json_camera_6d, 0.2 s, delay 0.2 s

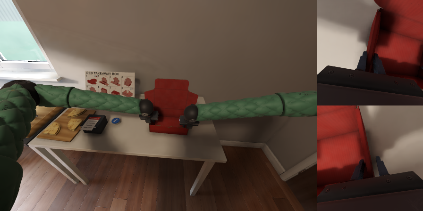R 193 136 795, 8 46 89, 99 3 -11, 34. L -48 104 806, 11 45 89, 99 2 -13, 19. Base. Head 5 38. Camera 640, 0 -78 -62
{"right": {"position": [0.193, 0.136, 0.795], "rotation": [0.076, -0.890, 0.450, 0.993, 0.029, -0.110], "gripper": 0.034}, "left": {"position": [-0.048, 0.104, 0.806], "rotation": [0.078, -0.893, 0.442, 0.991, 0.021, -0.131], "gripper": 0.019}, "base": [0.000, 0.000, 0.000], "head": [0.088, 0.662]}

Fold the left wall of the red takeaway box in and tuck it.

{"right": {"position": [0.191, 0.124, 0.777], "rotation": [0.072, -0.891, 0.448, 0.993, 0.022, -0.117], "gripper": 0.034}, "left": {"position": [-0.052, 0.111, 0.811], "rotation": [0.128, -0.890, 0.438, 0.992, 0.114, -0.057], "gripper": 0.007}, "base": [0.000, 0.000, 0.000], "head": [0.088, 0.662]}
